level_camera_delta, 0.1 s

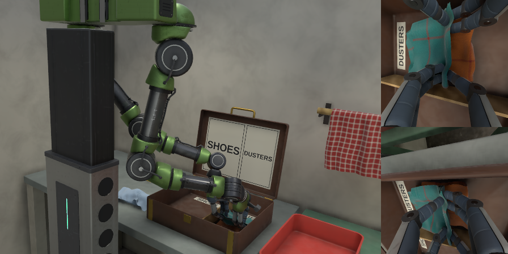R 249 687 1239, 15 96 24, -56 28 -78, 0, tips 0 -9 145, 12 6 147, -12 8 147. L 171 687 1295, 35 93 9, -56 28 -78, 0, tips 0 8 146, 12 -9 147, -12 -9 145. Base. Camera 1532, 1 23 97, 100 -5 0

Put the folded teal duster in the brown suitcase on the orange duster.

R498505495t500513494i500488494m500490496 L496505495500500500500t500487494i500513495m500507497 B500500500
